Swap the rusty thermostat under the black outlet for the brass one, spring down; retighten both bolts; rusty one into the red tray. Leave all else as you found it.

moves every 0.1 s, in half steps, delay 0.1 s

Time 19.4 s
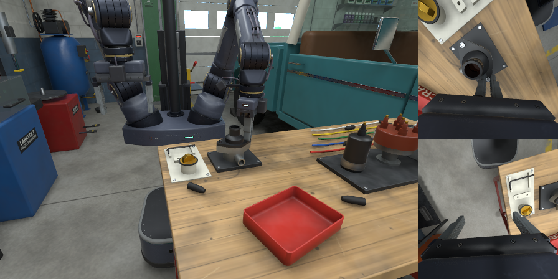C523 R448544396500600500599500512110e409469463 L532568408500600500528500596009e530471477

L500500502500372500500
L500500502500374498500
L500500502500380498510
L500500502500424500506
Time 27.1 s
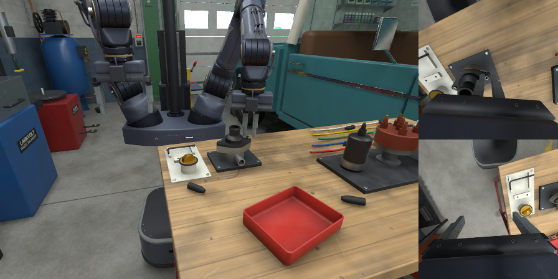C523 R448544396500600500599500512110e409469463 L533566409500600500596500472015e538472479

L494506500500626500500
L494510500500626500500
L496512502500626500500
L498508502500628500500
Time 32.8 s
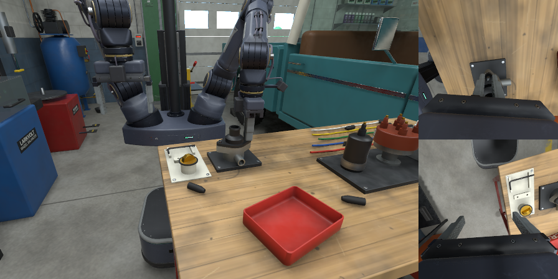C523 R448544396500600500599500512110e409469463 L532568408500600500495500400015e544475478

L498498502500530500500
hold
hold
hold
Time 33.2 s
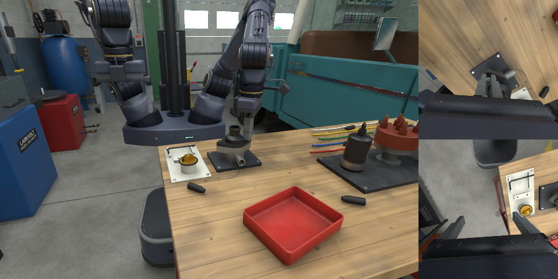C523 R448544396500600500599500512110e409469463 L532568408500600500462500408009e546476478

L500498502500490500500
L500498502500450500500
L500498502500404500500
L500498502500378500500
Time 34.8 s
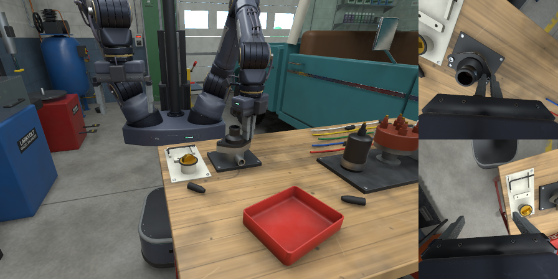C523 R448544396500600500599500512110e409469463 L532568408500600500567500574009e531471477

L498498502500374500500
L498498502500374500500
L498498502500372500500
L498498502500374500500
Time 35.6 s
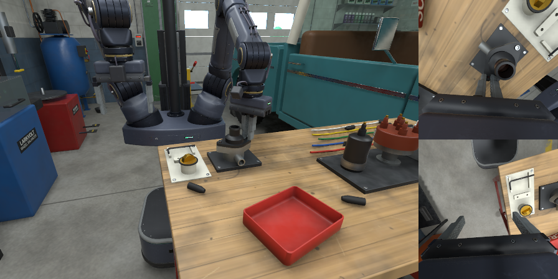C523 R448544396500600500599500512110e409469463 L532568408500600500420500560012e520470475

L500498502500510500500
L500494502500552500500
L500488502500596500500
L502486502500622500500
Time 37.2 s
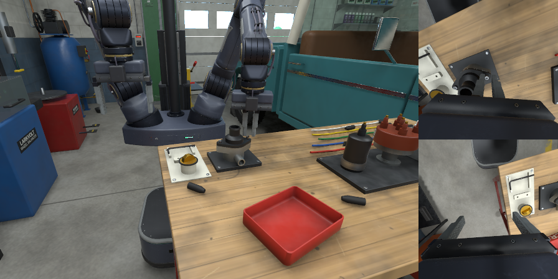C523 R448544396500600500599500512110e409469463 L533566409500600500596500473015e538472479

L494504500500626500500
L494510500500628500500
L496512502500628500500
L496508502500628500500
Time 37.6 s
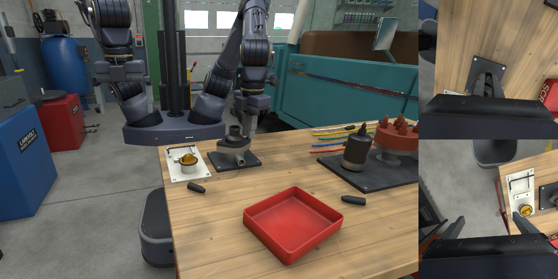C523 R448544396500600500599500512110e409469463 L532567408500600500540500408015e542474478

L498502502500618500485
L498498502498578500500
L498498502498532500500
hold
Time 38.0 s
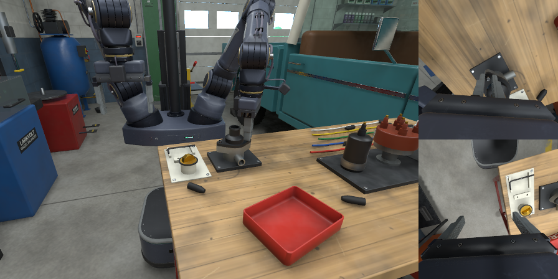C523 R448544396500600500599500512110e409469463 L532568408500600500464500407015e545476478

hold
hold
hold
hold
L500498502500450500500
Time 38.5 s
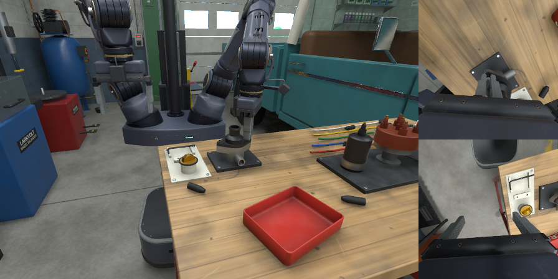C523 R448544396500600500599500512110e409469463 L532568408500600500462500408009e545476478

L500498502500400500500
L500498502500376500500
L500498502500374500500
L500498502500370500500
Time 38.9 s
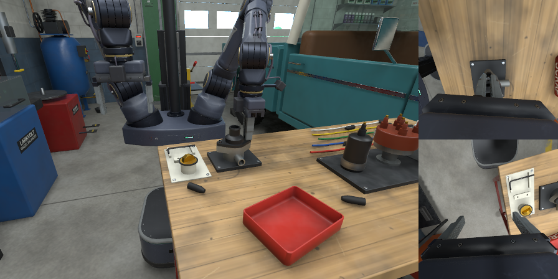C523 R448544396500600500599500512110e409469463 L532568408500600500526500403009e543475478

L500498502500370500500
L500498502500372500500
L500498502500372500500
L500498504500374500500
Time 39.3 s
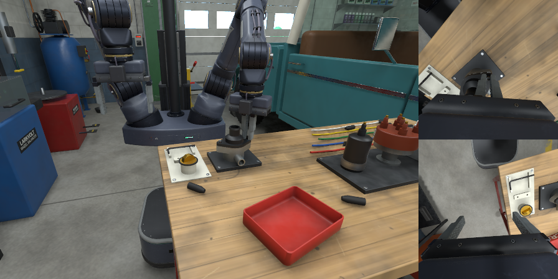C523 R448544396500600500599500512110e409469463 L532568408500600500592500462009e538473478

L498498504500374500500
L498498502500372500500
L498498502500374502500
L498498502500374502500
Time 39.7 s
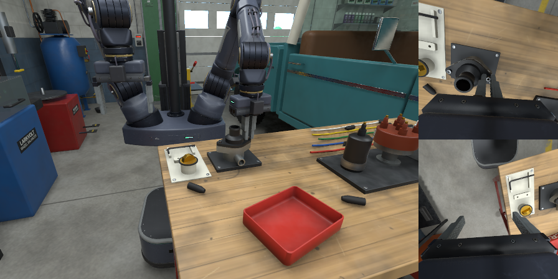C523 R448544396500600500599500512110e409469463 L532568408500600500588500548009e534472477

L498498502500374500500
L498498502500374500500
L498498502500374500500
L498496502500372500500
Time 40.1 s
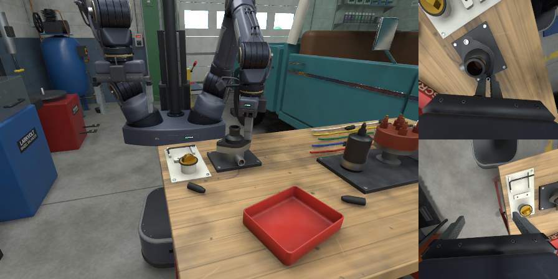C523 R448544396500600500599500512110e409469463 L532568408500600500518500598009e529471477

L500496502500372500500
L500494502500370500500
L500494502500382500500
L498496502500422500500
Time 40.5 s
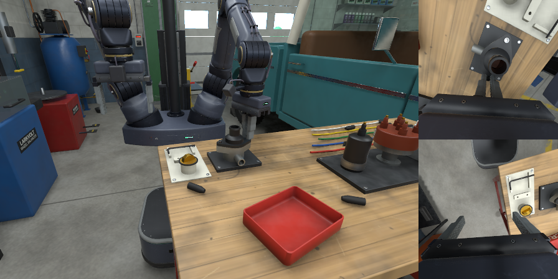C523 R448544396500600500599500512110e409469463 L532567408500600500434500575009e522470476

L500498502500470500500
hold
L500498502
hold
L498502502
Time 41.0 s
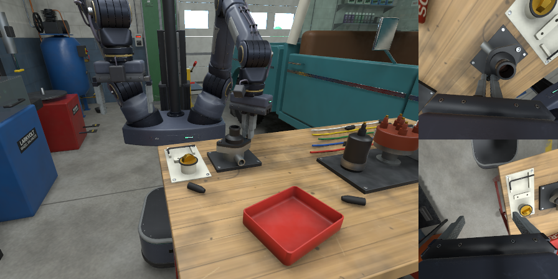C523 R448544396500600500599500512110e409469463 L532567408500600500418500558009e520470475

L500504502500500500510
L500504502500500500506
hold
hold
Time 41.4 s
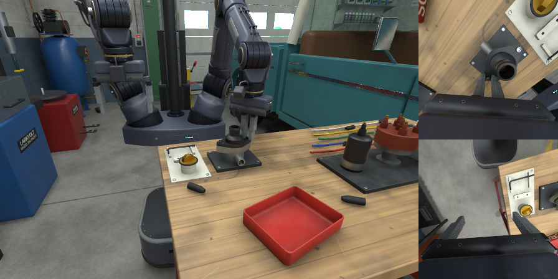C523 R448544396500600500599500512110e409469463 L532568408500600500418499558017e520470475

hold
L500492502
L500486502500504500500
L500474502500516500500
L498464502500534500500
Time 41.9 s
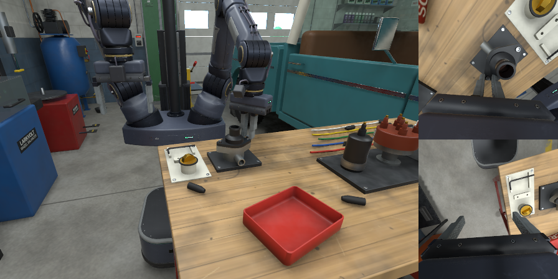C523 R448544396500600500599500512110e409469463 L532567408500600500419499559015e520470476

L498454502498560500500
L498450502498582500500
L492454500500600500500
L484462497500608500500
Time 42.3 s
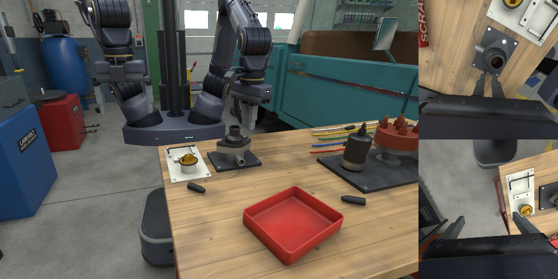C523 R448544396500600500599500512110e409469463 L532558408500600500447500585015e523468480

L472476492500612500500
L463486490500612500500
L455494487500614500500
L453498487500610500500
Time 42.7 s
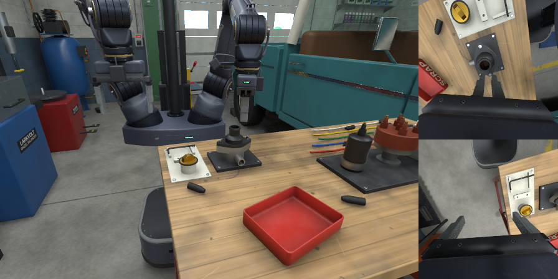C523 R448544396500600500599500512110e409469463 L527553407500600500522500598015e526468481

L449498487500612500500
L451500487500612500500
L457502489500610500500
L463506490500614500500
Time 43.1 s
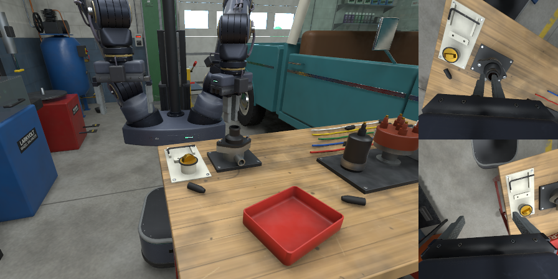C523 R448544396500600500599500512110e409469463 L517553404500600500584500554015e527470478

L474510494500612500500
L484516497498614500500
L494520502498612500500
L498522502500610500500
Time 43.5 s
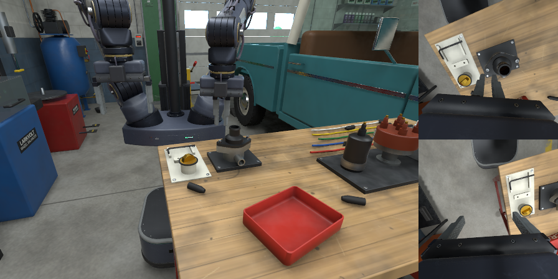C523 R448544396500600500599500512110e409469463 L511555402500600500597500476015e529472474

L500524502500612500500
L500524502500610500500
L500522502500602500500
L500518502500590500500
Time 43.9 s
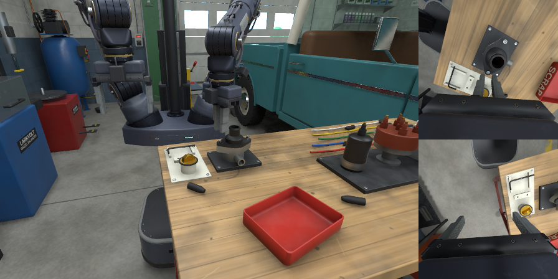C523 R448544396500600500599500512110e409469463 L511560402500600500553500415015e533474472

L498512502500564500500
L498506502500540500500
L500502502500518500500
hold
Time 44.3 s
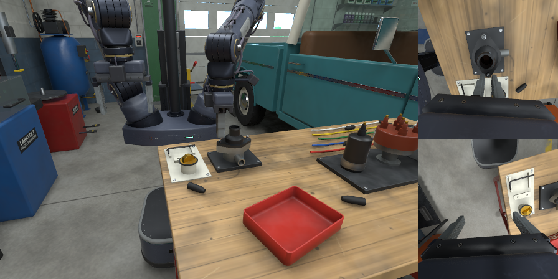C523 R448544396500600500599500512110e409469463 L511563402500600500507500400015e535475471

hold
hold
L500508502
L500518502
L500526502
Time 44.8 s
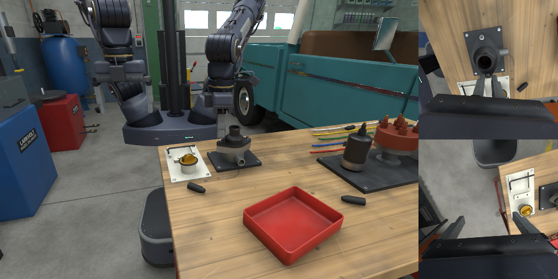C523 R448544396500600500599500512110e409469463 L511564402500600500505500400015e536476471

L500524502500508500500
L500514502500548500500
L498504502498584500485
L498500502498570500500
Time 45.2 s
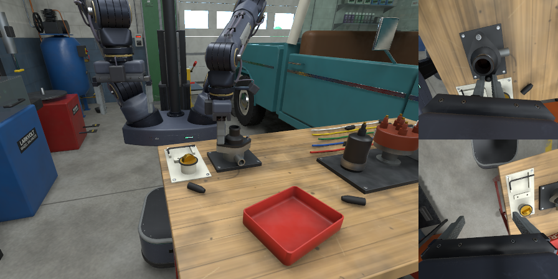C523 R448544396500600500599500512110e409469463 L511568402500600501492501400015e536477469

L500498502500530500500
hold
hold
hold
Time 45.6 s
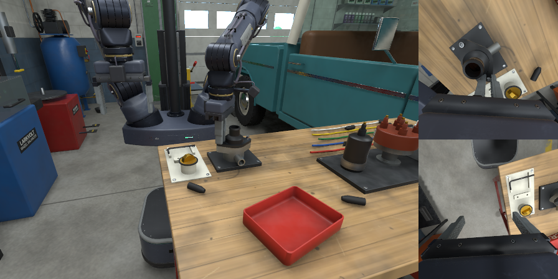C523 R448544396500600500599500512110e409469463 L511568402500600500462500408009e538478468

hold
hold
L500498502500450500500
L500498502500400500500
L500498502500376500500
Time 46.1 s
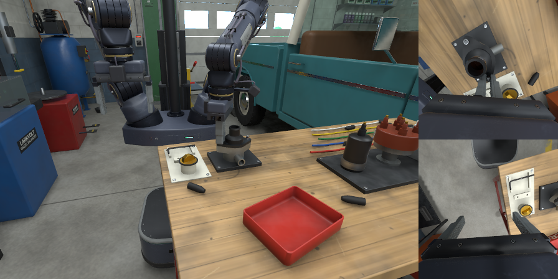C523 R448544396500600500599500512110e409469463 L511568402500600500483500401009e538478469

L500498502500372500500e466488502
L500498502500372500500
L500498502500372500500
L500498502500372500500
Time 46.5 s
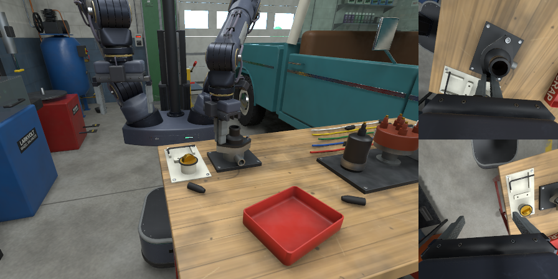C523 R448544396500600500599500512110e409469463 L511568402499600500567500425009e532475470

L500498502500374500500
L500500502500374500500
L500500502500374500500
L500500502500374500500
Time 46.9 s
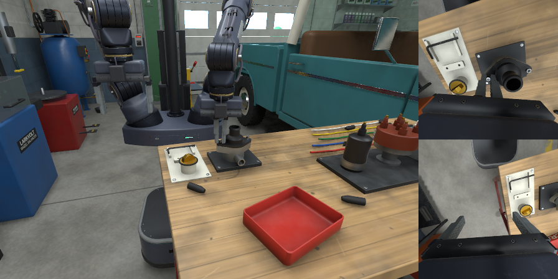C523 R448544396500600500599500512110e409469463 L511568402500600500600500505009e526473470

L500500502502372500500
L500500502502376500500
L500500502500372500500
L500500502500374498500
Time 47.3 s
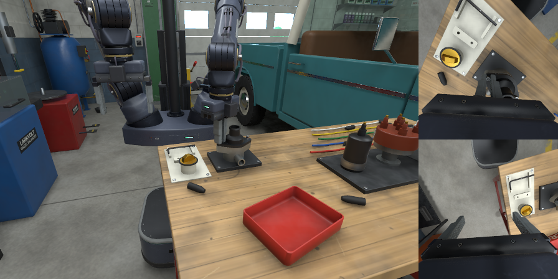C523 R448544396500600500599500512110e409469463 L511568402499600500558500581009e519472471

L500500502500374500500
L500500502500372500500
L500500502500374500500
L500500502500374500500
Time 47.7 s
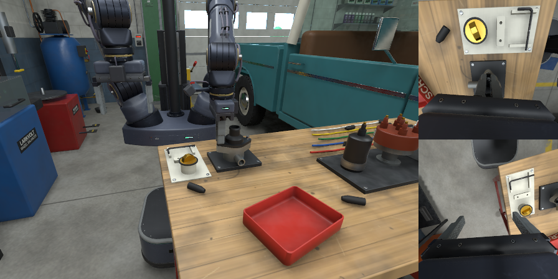C523 R448544396500600500599500512110e409469463 L511568402500600500473500596009e512472471

L500500502500382500500
L500500502500424498500
hold
hold
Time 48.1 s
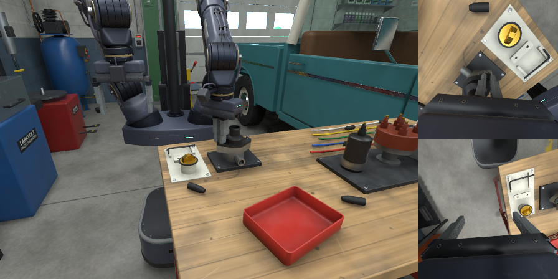C523 R448544396500600500599500512110e409469463 L511568402500600500419500558009e504472471

L500500502500500500500
hold
L500500502500500500510
L500500502500500500506
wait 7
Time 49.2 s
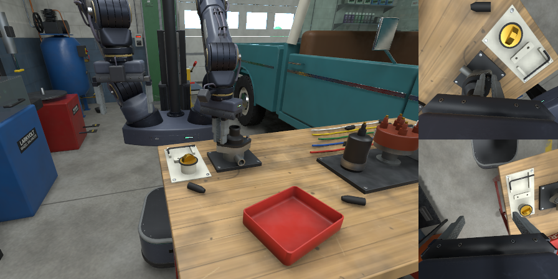C523 R448544396500600500599500512110e409469463 L511568402500600500418500558015e504472471

hold
L500498502500508500500
L500494502500550500500
L500488502500596502500
L498486502500622502500
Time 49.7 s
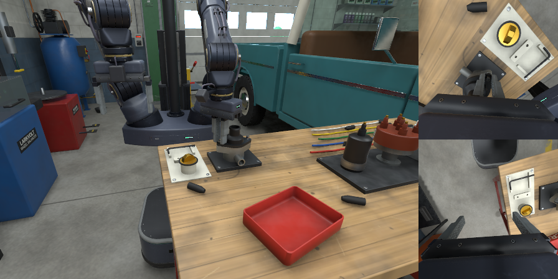C523 R448544396500600500599500512110e409469463 L511568402500600500427500568015e505472471

L498490502500624500500
L494494500498628500500
L494496500498628500500
L496498502500626500500
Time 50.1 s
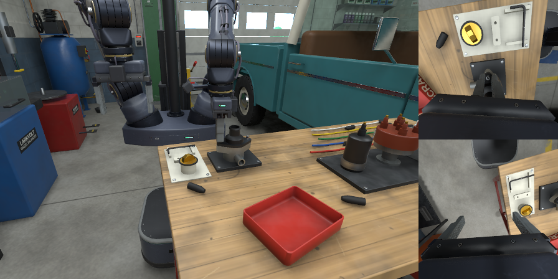C523 R448544396500600500599500512110e409469463 L510566402500600500505500600015e514471472

L498498502500626500500
L500498502500628500500
L500498502500628500500
L500500502500626500500
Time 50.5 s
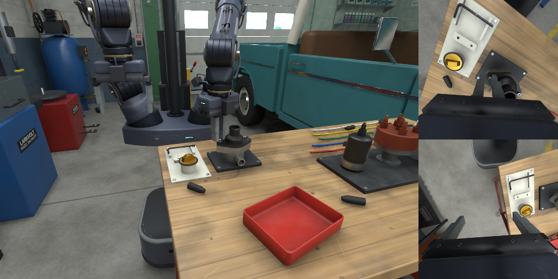C523 R448544396500600500599500512110e409469463 L510566402500600500581500558015e521472471

L500500500500628500500
L500498502500626500500
L500498502500626500500
L502502504500626500500
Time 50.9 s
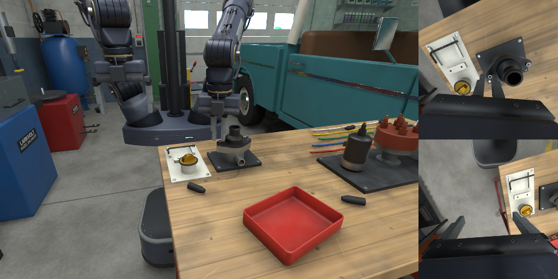C523 R448544396500600500599500512110e409469463 L510566402500600500596500473015e527473470

L506506502500626500500
L506510502498626500500
L504510504498626500500
L500506504500630500500
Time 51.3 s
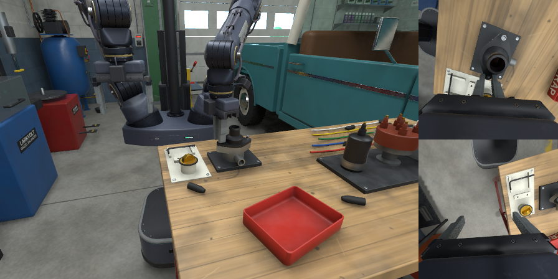C523 R448544396500600500599500512110e409469463 L511567402500600500540500408015e533476469

L500502502500620500485
L500500500500578500500
hold
hold
